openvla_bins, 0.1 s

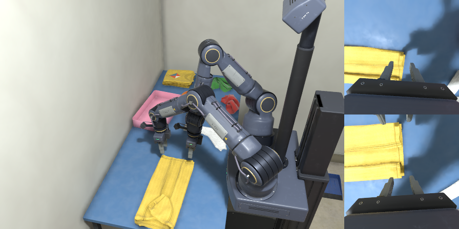R 97 191 1537, -5 78 62, 26 -59 77, 44. L -43 172 1571, 11 81 58, 26 -59 77, 45. Base. Camera 1159, -3 -80 -60

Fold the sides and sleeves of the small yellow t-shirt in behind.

128 132 131 126 128 128 101 128 133 131 126 128 128 103 128 128 128
